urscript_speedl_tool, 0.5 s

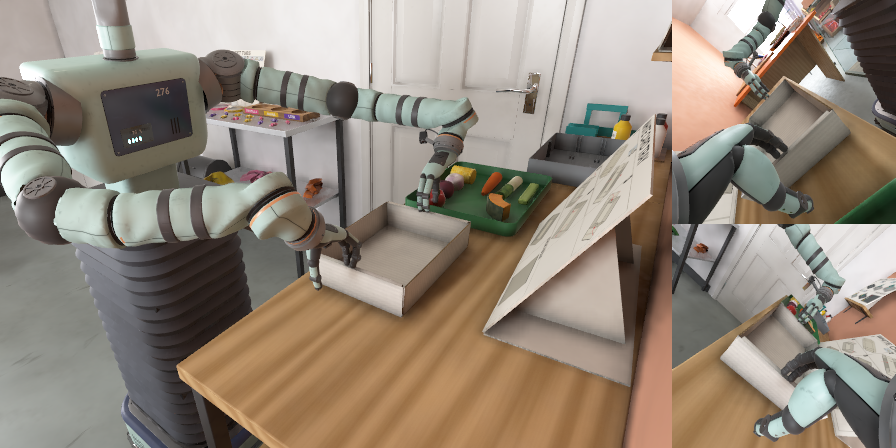R -21 387 587, 8 99 7, 70 -10 71, 61, tips 13 3 105, 17 77 105, 3 76 103. L 191 388 852, -4 100 -9, 54 10 84, 59, tips 12 -3 105, 18 -75 105, 3 -75 103. Base. Camera 1315, -2 45 89, 100 4 0

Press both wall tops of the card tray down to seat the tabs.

speedl(in_tool([-0.002, 0.004, -0.040, 0.00, 0.00, 0.00]), a=5) # right
rq_move(50) # right
set_thumb([0.000, -0.006, 0.000]) # right
set_index([0.000, 0.002, 0.002]) # right
set_middle([0.002, 0.006, 0.004]) # right
speedl(in_tool([-0.002, -0.002, -0.041, 0.00, 0.00, 0.00]), a=5) # left
rq_move(45) # left
set_thumb([0.002, 0.006, 0.000]) # left
set_index([-0.001, -0.008, 0.000]) # left
set_middle([0.001, -0.006, 0.002]) # left
set_base([0.000, 0.000, 0.000])
